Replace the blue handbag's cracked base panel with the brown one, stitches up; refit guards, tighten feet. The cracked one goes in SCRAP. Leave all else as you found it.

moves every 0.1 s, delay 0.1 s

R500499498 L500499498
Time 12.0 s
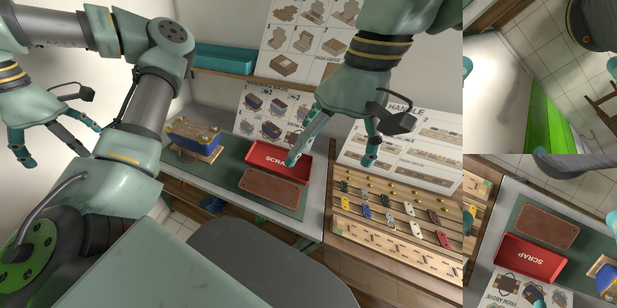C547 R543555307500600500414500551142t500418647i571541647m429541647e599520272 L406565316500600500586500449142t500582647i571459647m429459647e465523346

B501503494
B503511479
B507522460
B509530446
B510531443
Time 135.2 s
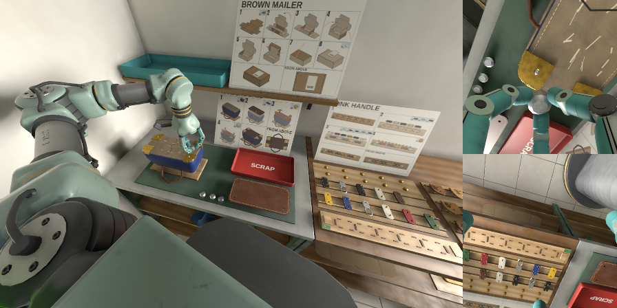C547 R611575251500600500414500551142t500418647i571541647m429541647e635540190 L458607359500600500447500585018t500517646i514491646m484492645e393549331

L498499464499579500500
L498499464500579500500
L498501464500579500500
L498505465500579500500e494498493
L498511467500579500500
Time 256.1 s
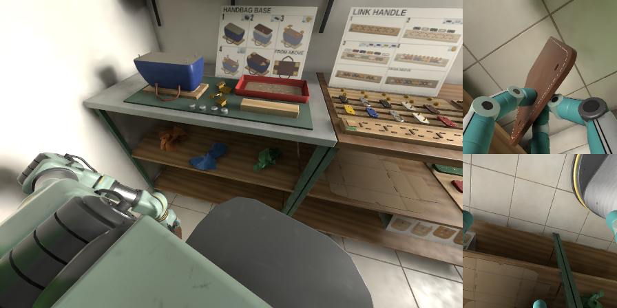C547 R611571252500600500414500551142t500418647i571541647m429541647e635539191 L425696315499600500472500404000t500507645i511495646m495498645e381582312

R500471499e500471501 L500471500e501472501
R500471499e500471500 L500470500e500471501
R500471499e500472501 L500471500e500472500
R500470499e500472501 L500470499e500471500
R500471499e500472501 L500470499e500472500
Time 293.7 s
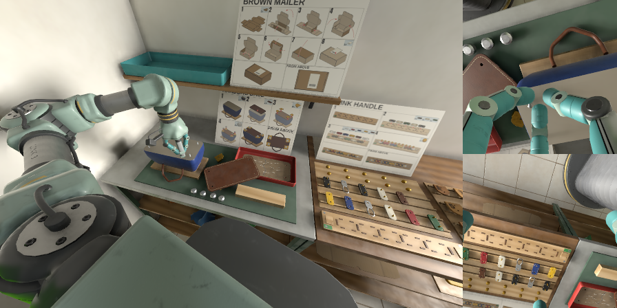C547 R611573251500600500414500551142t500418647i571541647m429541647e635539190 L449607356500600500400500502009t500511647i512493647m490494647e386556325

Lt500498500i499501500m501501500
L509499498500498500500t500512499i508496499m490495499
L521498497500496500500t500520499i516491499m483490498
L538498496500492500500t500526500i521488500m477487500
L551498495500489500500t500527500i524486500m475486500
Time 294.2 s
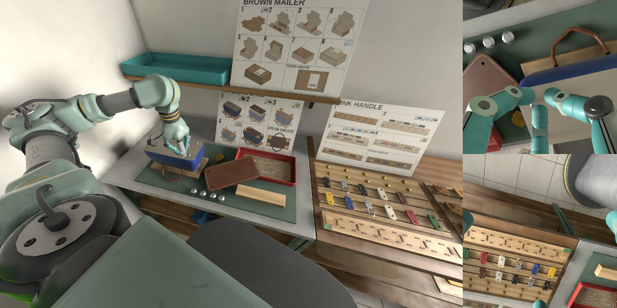C547 R611573251500600500414500551142t500418647i571541647m429541647e635539190 L452607355500600500400500499026t500522647i518489646m482490646e390556328

L560498495500487500500t500527500i524486500m475486500
L564498494501486500500t500526500i525486500m475486500
L564502494501486500500t500526500i525486500m476486500
L562508493501486500500t500525500i524486500m476486500
L549518494500487499500t500526496i524486496m476486496
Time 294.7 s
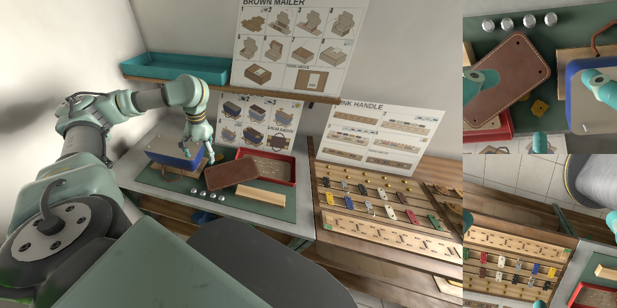C547 R611573251500600500414500551142t500418647i571541647m429541647e634539190 L473607354499600500401499483104t500561647i552470647m448471648e405557340

L532527496500489499500t500518496
L514526498500492499500
L504518499t500504498
Lt500502499
Lt500501500
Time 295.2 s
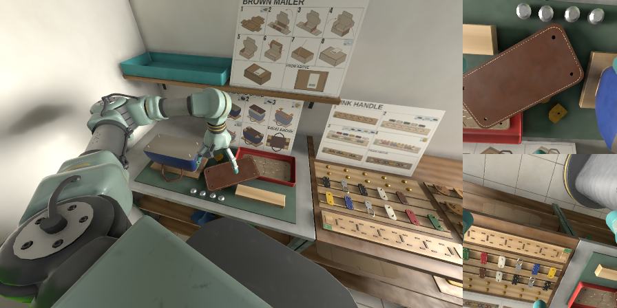C547 R611573251500600500414500551142t500418647i571541647m429541647e634539190 L486616352500600500405500470142t500587644i575457644m425457644e416562345

hold
hold
L499509498504501499500t500496502i498501502m502501502
L499520496508501499500t500494503i497502502m504502502
L499533494512502498500t500497501i498501501m502501501
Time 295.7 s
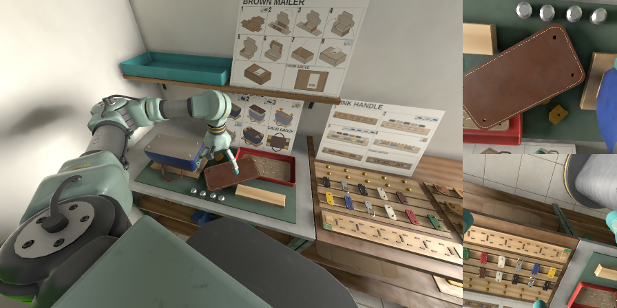C547 R611573251500600500414500551142t500418647i571541647m429541647e634539190 L486617352500600501405500470142t500587644i575457644m425457644e416562345

L499540493514502498500t500496501i496502502m505503502
L498541494514502498500t500493502i491505504m510506504
L498537494513502498500t500499500i498501501m502501501
L499524496t500504499i503498499m496498499
L499513497505501499500i505497498
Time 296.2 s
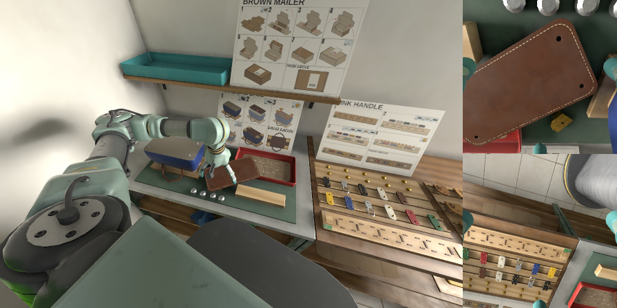C547 R611573251500600500414500551142t500418647i571541647m429541647e634539190 L486633351503598519404508473142t500580646i569460647m432461648e414573342

hold
Lm499499499
hold
hold
L499503501499500499500
L499508503499501499500
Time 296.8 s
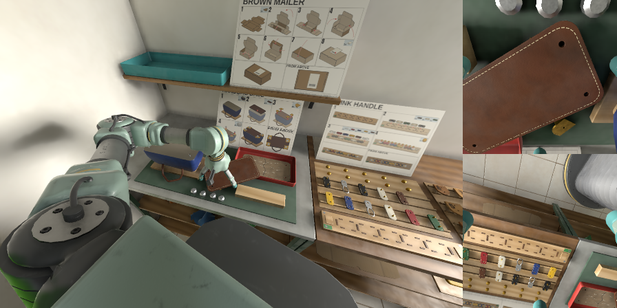C547 R611573251500600500414500551142t500418647i571541647m429541647e634539190 L486635351504598522404509474142t500585645i573458646m427458646e413574342

L499513504
L499515503499501499500
L500514502
L500513501
L500509501
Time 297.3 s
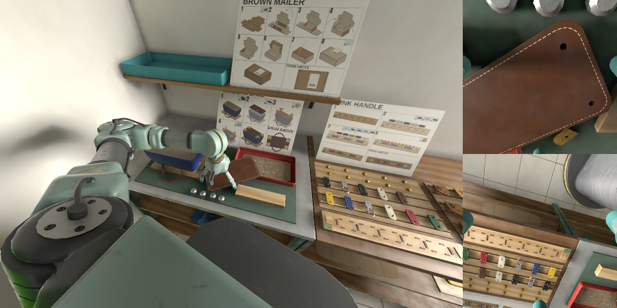C547 R611573251500600500414500551142t500418647i571541647m429541647e634539190 L486640352505598520404510474142t500585645i573458646m427458645e413577341

L500506501
L500503501
hold
hold
L499499499
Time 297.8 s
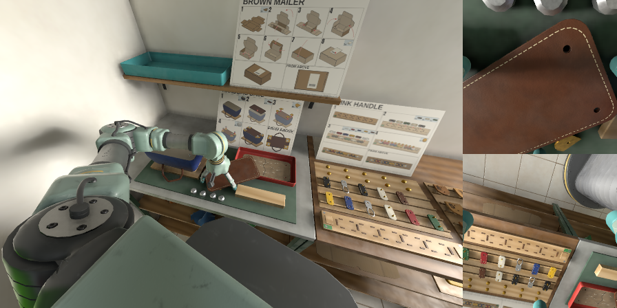C547 R611573251500600500414500551142t500418647i571541647m429541647e634539190 L486643353505598520404510474142t500585645i573458646m427458645e413579340

Lt500492501i495503501m504502501
L499499499
Lt500493501
Lt500496500i496503500m505503500
Lt500498500i496502500
Lt500502500i500499500m504503500
Lt500498502i496502502m504502502
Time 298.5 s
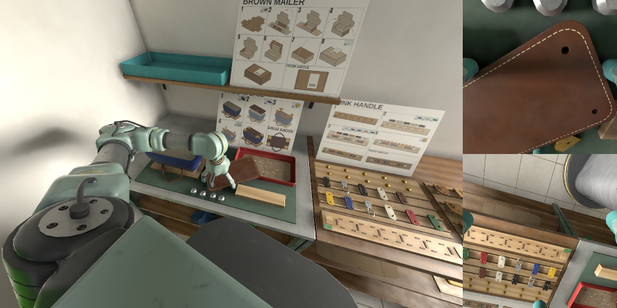C547 R611573251500600500414500551142t500418647i571541647m429541647e634539190 L486643353505598520404510475137t500576646i567462646m433462646e413579340

Lt500493502i490505503m508504503
Li489506503m509505503
hold
Lm510505503
hold
Lm509504503
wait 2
L499498499
L499496499
L499494499
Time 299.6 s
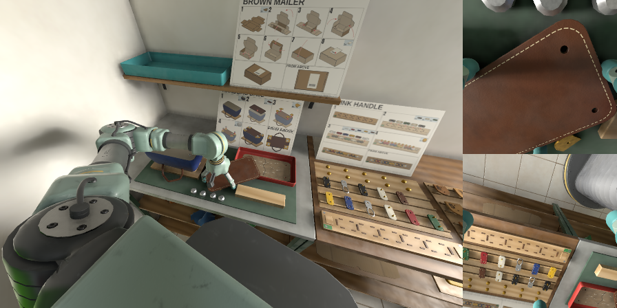C547 R611573251500600500414500551142t500418647i571541647m429541647e634539190 L486643353505598520404510475135t500575647i566462647m435463647e413579340

L500493500
L500492500i490504503
L500492500
hold
L499496499
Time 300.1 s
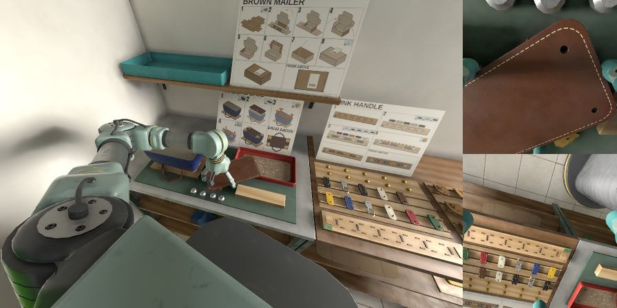C547 R611573251500600500414500551142t500418647i571541647m429541647e634539190 L486641353505598520404510475135t500575647i566462647m435463648e413578341

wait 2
Lt500489503i482508504m516507503
Lt500482503i473513504m525513503
Lt500481503i472514503m527513503
Li472514504
Lm527512503
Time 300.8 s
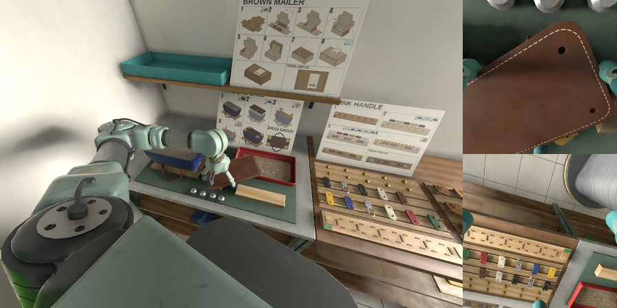C547 R611573251500600500414500551142t500418647i571541647m429541647e634539190 L486640353505598520404510475131t500572648i565463647m435464648e413577341

Li472513503
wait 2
L500494498t499486502i474511503m524509503
L500490497t499488502i475510503m523508503
L501483496499502500500i476509504m522507503
L501479496498504501500t499489502i476508504m522506503
L502474495496506502500t499489502i477508504
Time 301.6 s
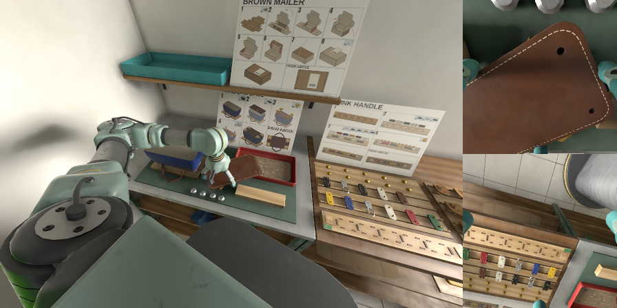C547 R611573251500600500414500551142t500418647i571541647m429541647e634539190 L486637352505598519403509476131t500571648i565463647m435464647e413575341

L502470495495508503500t499490502
L502468494494509503500
L502467494493509503500t499491502i477508504
L502467494493509502500t499491502
L502467494493509502500t499491501m521506503
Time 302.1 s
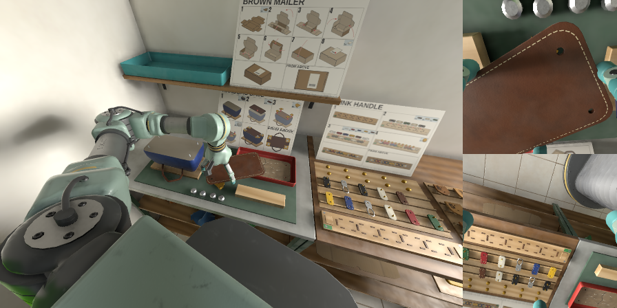C547 R611573251500600500414500551142t500418647i571541647m429541647e634539190 L487626350503599512401504485131t500571649i566462647m435463647e415569343

L502467494493509502500t499492501
L502468494493509502500
L502470495494509502500
L502472495495508502500
L501476495e507489504
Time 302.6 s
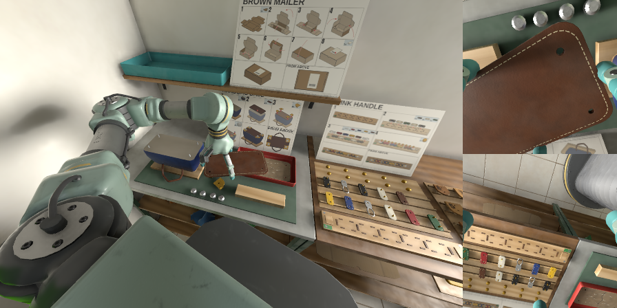C547 R611573251500600500414500551142t500418647i571541647m429541647e634539190 L488613348500600502400500498132t500571648i566462647m435463647e418560346

L501481496498503500500t499492501i476507503m522506503
L500487497499501500500
hold
Lt499493502i477507504m521505504
hold
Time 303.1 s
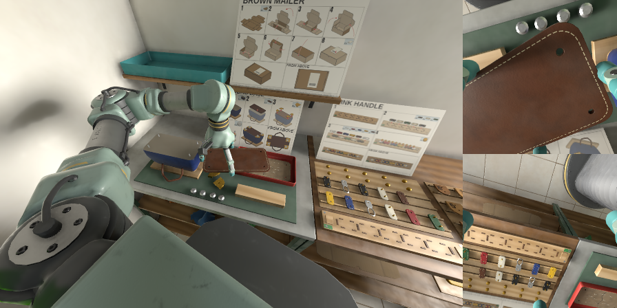C547 R611572251500600500414500551142t500418647i571541647m429541647e634539190 L488608347500600500400500501132t500571648i565461647m435463647e419557347

hold
Lt499496500i479506503m519504503
Lt499498500i481506504m517503503
Lt499498500i483506504m516502503
Lt499499501i484505504m515502503
Lt499499500i484505503
Lt499499500i485505503m514502502
Lt499499500
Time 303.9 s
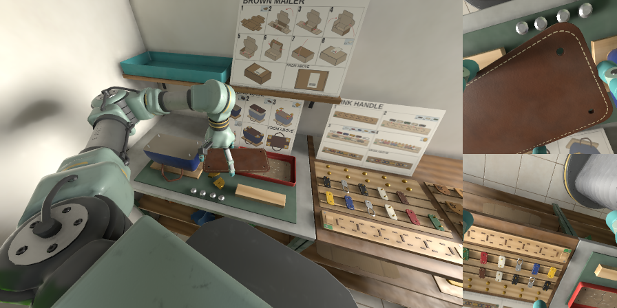C547 R611572251500600500414500551142t500418647i571541647m429541647e634539190 L488608347500600500400500501133t500572648i565461647m435462647e419557347

Lt499499500m513502502
L497499500t499499501i486504503
L493499501t499499501
L488499502500501499500t499499500m513502503
L482498503500502499500t499499500
L477498504500503500500t499499500
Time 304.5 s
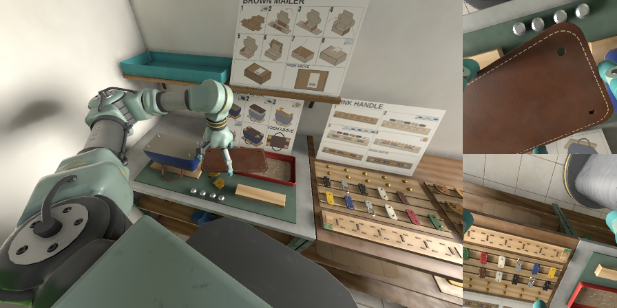C547 R611572251500600500414500551142t500418647i571541647m429541647e634539190 L486608347500600500400500501134t500573648i566462647m435462647e417557346

L472498506500503500500t499499500i486503503
L468499507500503500500t499499500
L464499508500504500500t499499500
L461499508500504500500t499499501
L459498509500504500500t499499501
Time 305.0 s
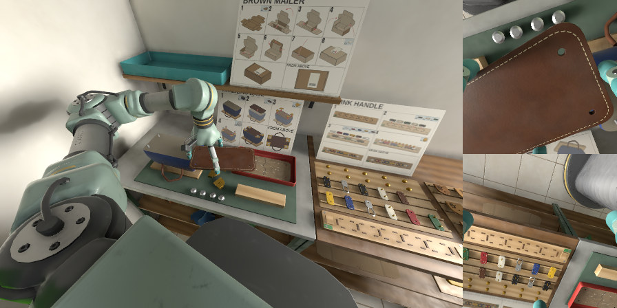C547 R611572251500600500414500551142t500418647i571541647m429541647e634539190 L474608350500600500400500507134t500573648i566462647m435462647e405558339

L459498509500504500500t499498500
L459498509500504500500t499499500
L459499509500505500500t499499500
L459499509501505500500t499499500
L459499509501505500500t499499500
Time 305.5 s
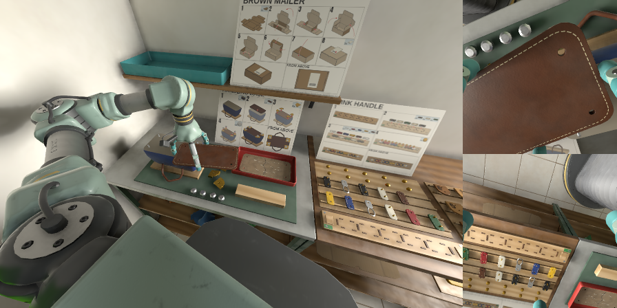C547 R611572251500600500414500551142t500418647i571541647m429541647e635539190 L459608354500600500401500512134t500573648i566462647m435462647e394557332

L460498508501504500500t499499500
L460498508500504500500t499499501
L460499508500504500500t499499501
L460499509500504500500t499499500
L460498509500504500500t499499500
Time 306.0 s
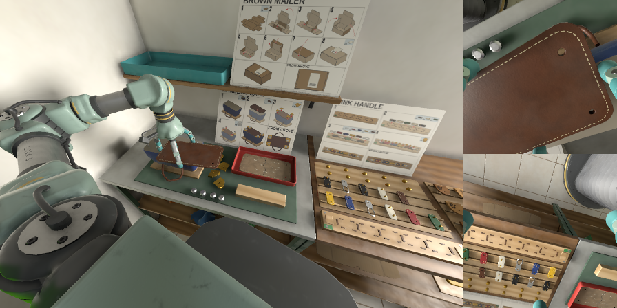C547 R611572251500600500414500551142t500418647i571541647m429541647e635539190 L444608358500600500402500518134t500573648i566462647m435462647e384555323

L460498509500504500500t499499500
L459498509500505500500t499499500
L460499508500504500500t499499500
L463499507500504500500t499499500
L466499506500504500500t499499501
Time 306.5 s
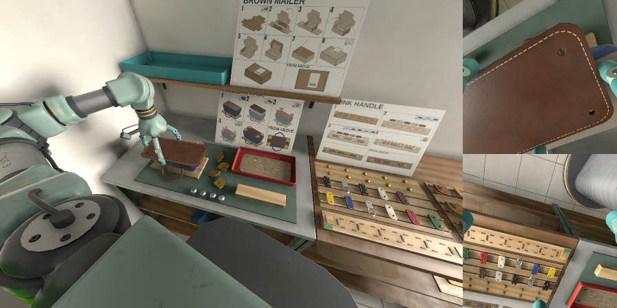C547 R611572251500600500414500551142t500418647i571541647m429541647e635539190 L428608362500600500403500524134t500573648i566462647m435462647e378553314

L471498506t499499501
L475498505501503500500t499499500
L480498504t499499500
L486498502t499499500
L492498501500501500500t499499500
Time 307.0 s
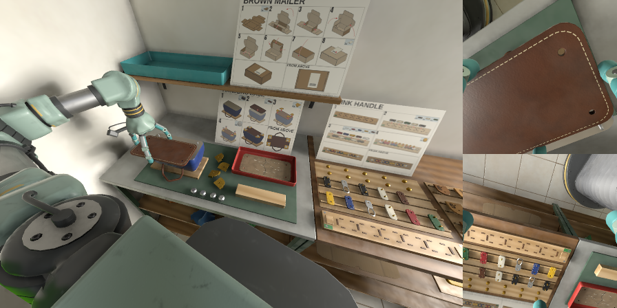C547 R611572251500600500414500551142t500418647i571541647m429541647e635539190 L417608365500600500404500528134t500573648i566462647m435462647e374551309

Lt499499500
Lt499499500
Lt499499500i487503503
Lt499499501
Lt499499501
Lt499499500
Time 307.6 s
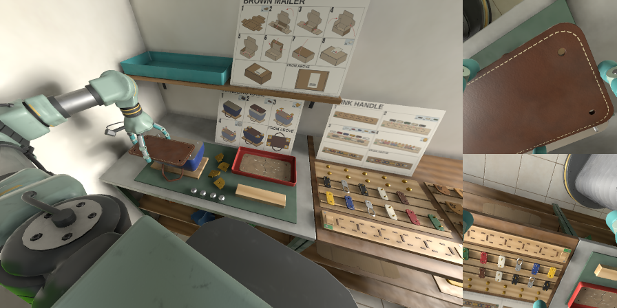C547 R611572251500600500414500551142t500418647i571541647m429541647e635539190 L416608365500600500404500528134t500573648i566462647m435462647e374551308

L501498498t499499500
Lt499499500
Lt499499500
L501498498t499499500
Lt499499500
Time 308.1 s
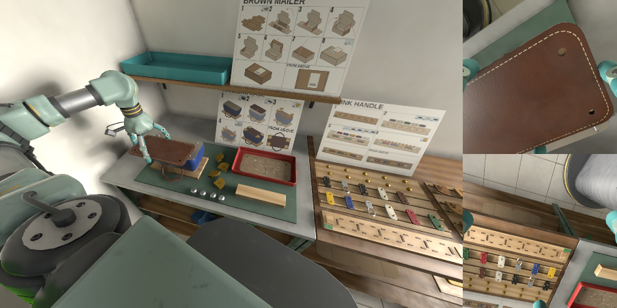C547 R611572251500600500414500551142t500418647i571541647m429541647e635539191 L416608365500600500404500528134t500573648i566462647m435462647e374551308

Lt499499500
Lt499499501
L500499499t499499501
L501499503t499499500
L503499507t499499500
L505499513t499499500
L507499518t499499500
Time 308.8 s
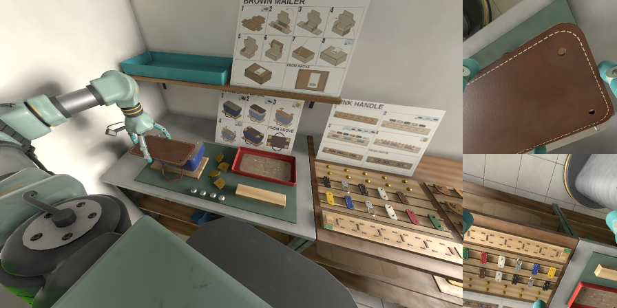C547 R611572251500600500414500551142t500418647i571541647m429541647e635539191 L417608366500600500404500528134t500573648i566462647m435462647e375552310

L508499522t499499500
L509499523t499499500
L509499524t499499500
L508500522t499499501
L506504517t499499501
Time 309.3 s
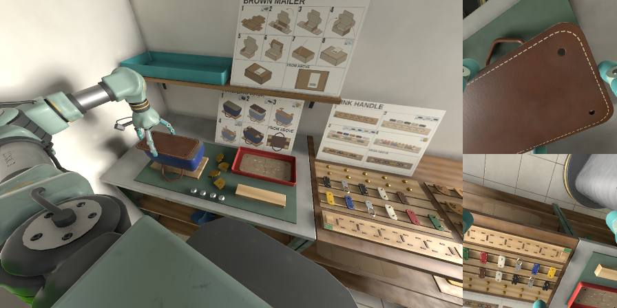C547 R611572251500600500414500551142t500418647i571541647m429541647e635539190 L420609375500600500404500528134t500573648i566462647m435462647e381554318

L504508511t499499500
L502510505t499499500
L501509501t499499500
L500507500t499499500
L501506499t499499500m514503503
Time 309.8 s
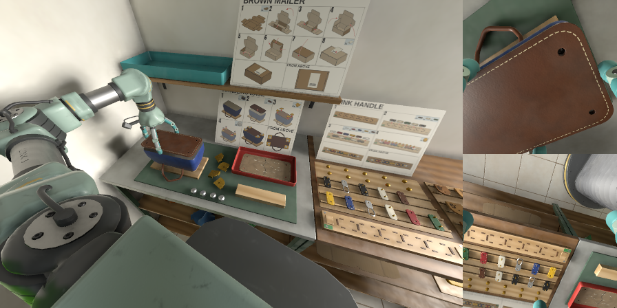C547 R611572251500600500414500551142t500418647i571541647m429541647e635539190 L421612379500600500404500528134t500573648i566462647m435462647e382556320

L500506499t499499500
L500506499t499499501
L500506498t499499501
L500505498t499499500
L500503498t499499500
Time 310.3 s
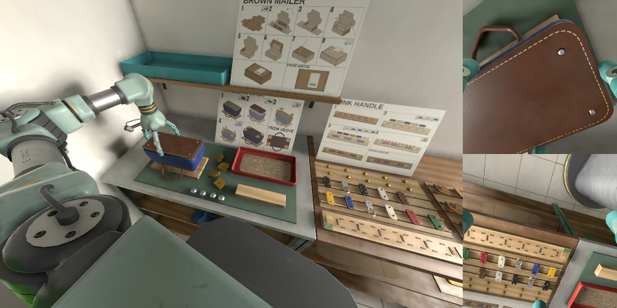C547 R611572251500600500414500551142t500418647i571541647m429541647e635539190 L421615379500600500404500528134t500573648i566462647m435462647e382556320

L500501499t499499500
Lt499499500
Lt499499500
Lt499499500
Lt499499500
Lt499499500i493501502m507501502
Lt500500501i500500501m500500501
Lt500502500i501499500m499499500
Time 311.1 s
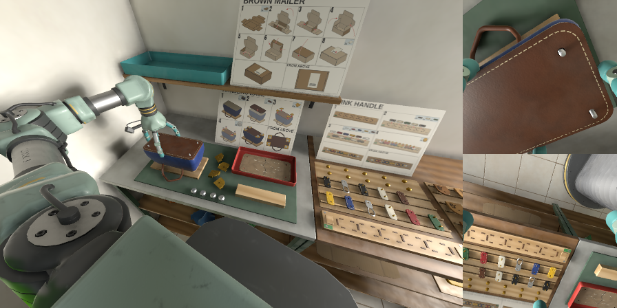C547 R611572251500600500414500551142t500418647i571541647m429541647e635539190 L421616379500600500404500528134t500573648i566462647m434462647e382556320

Lt500503500i502499500m498499500
L500499499500499500500t500504500i503498500m497498500
Lt500507499i505497498m496497499
Li502498499m497498499
Lt500504498i501499499
Lt500502499
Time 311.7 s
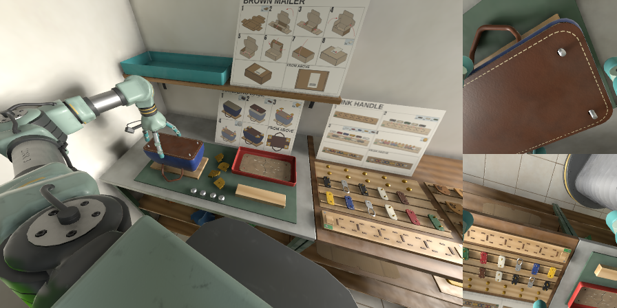C547 R611572251500600500414500551142t500418647i571541647m429541647e635539190 L421616379500600500404500528142t500581647i571459646m429459647e382556320

hold
L500497498
L500495498m499500500
L500487498
L501475499
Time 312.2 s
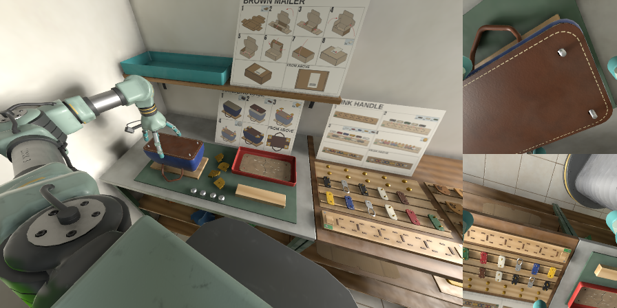C547 R611572251500600500414500551142t500418647i571541647m429541647e635539190 L421616379500600500404500528142t500583646i572459646m428458646e382556320

L509467495
L523465487500498500500
L538472479500497500500t500490501i492505501m509505501
L550482472500496500500t500487500i488507500m512507500
L556492469500495500500t500488500i489506500m510506500e513499516
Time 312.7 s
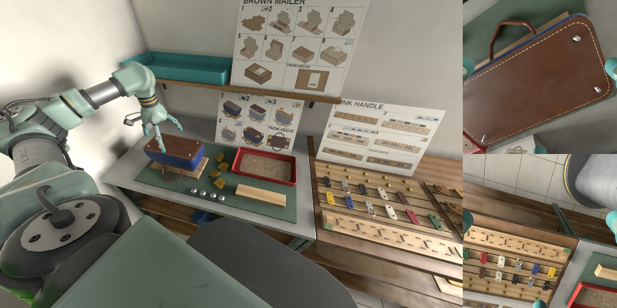C547 R611572251500600500414500551142t500418647i571541647m429541647e635539190 L429605376500600500403500526138t500577647i567461647m433461647e383555321

L558497468500495500500t500492499i491505499m509505499
L559499468500495500500t500494500i490506500m510506500
L559499467500495500500t500496500i489506500m510506500
L559499467499495500500t500495500i489506500m510506500
L559498467499495500500t500493500i489506500m510506500
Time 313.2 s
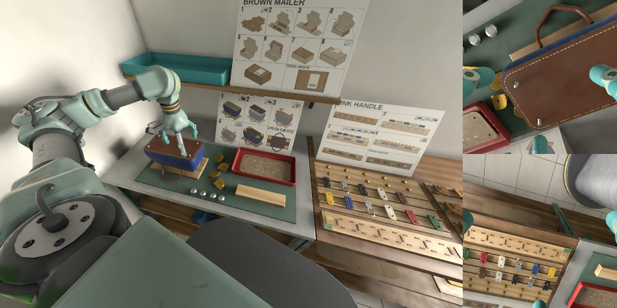C547 R611573251500600500414500551142t500418647i571541647m429541647e635539190 L451605363500600501402499519105t500564647i550471646m449471647e389556328

L559498467499495499500t500492500i489506500m510506500
L559499467500495499500t500491500i489506500m510506500
L557504468500495499500t500491500i495503500m510506500
L553514470500495500500t500491500i496503500m504502500
L543529476500495500500t500491500i497502500m504502500
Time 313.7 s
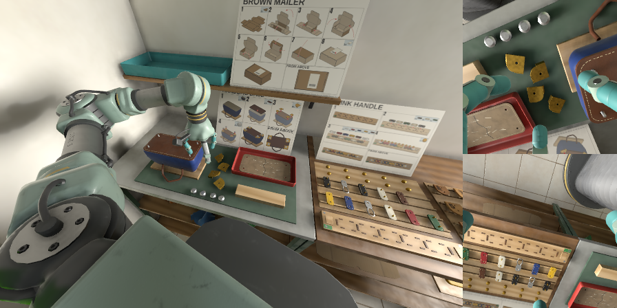C547 R611573251500600500414500551142t500418647i571541647m429541647e635539190 L474605351500600500401500512074t500551647i537478646m463479647e404556339

L528545484500495500500t500492500i500501500m501500500
L514557491500495499500t500497500i495503499m507504499
L504563496500495499500t500497500i499501500m502501500
L500562498i498501500m502501500
L499557499t500493499i494503499m505503499
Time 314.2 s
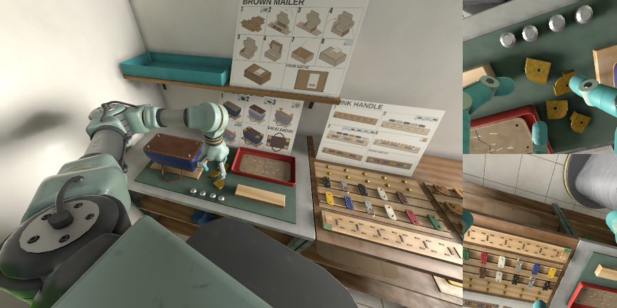C547 R611573251500600500414500551142t500418647i571541647m429541647e634539190 L484627345500600500400500505062t500542647i533481646m468481647e413569343

L499544499t500499500i499500500m500500499
L499526499500500500500t500498500i502499500m498499500
L499511500
hold
hold
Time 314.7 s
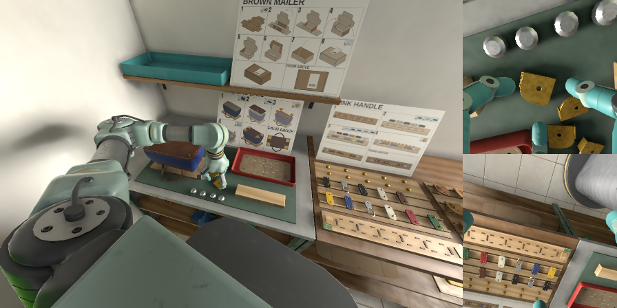C547 R611573251500600500414500551142t500418647i571541647m429541647e634539190 L484639345500600500400500504060t500539646i533481646m467481646e413575342

L499499499
hold
hold
hold
L498499500
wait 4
L500506499500498500500
L501514498500497500500
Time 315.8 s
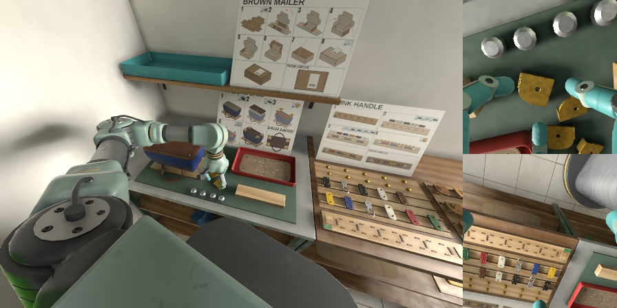C547 R611573251500600500414500551142t500418647i571541647m429541647e634539190 L483639346500600500400500504061t500539646i534481646m467481646e413575341

L501520498500497500500
L501520498t500496500i497501500m503502500
L500514499t500495500i496502500m504502500
L500508499t500495500m504502500
L500504499t500495500i497502500m504502500
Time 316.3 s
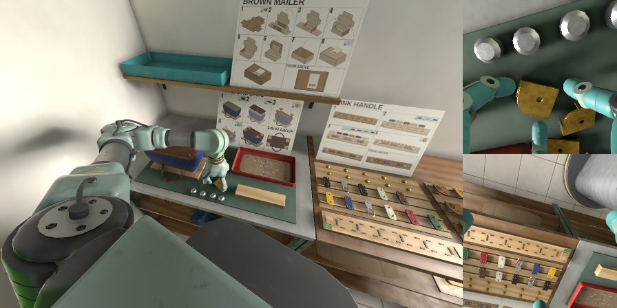C547 R611573251500600500414500551142t500418647i571541647m429541647e634539190 L484645345500600500400500502056t500536646i532482646m469482646e414579341

Lt500495500i497502500m504502500
Lt500495500i497502500m504502500
Lt500495500i497502500m501501500
Lt500495500i501500500m499500500
Lt500495500
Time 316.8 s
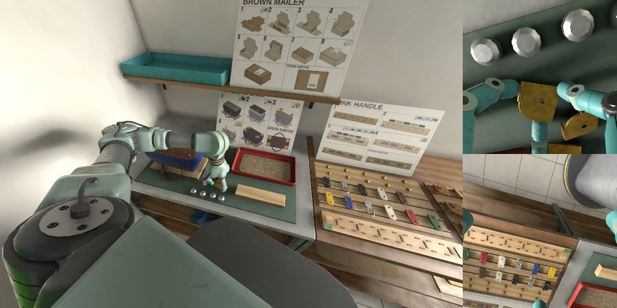C547 R611573251500600500414500551142t500418647i571541647m429541647e634539190 L484646345500600500400500502046t500529647i528484646m473484647e414580341

Lt500495500
Lt500494500
Lt500494499
Lt500493499
Lt500493499
Lt500496499
Lt500495498i495503499m505503499
L500500499t500492496i490505497m510506497
Lt500489495i487507496m514508495
L500499499m513508495
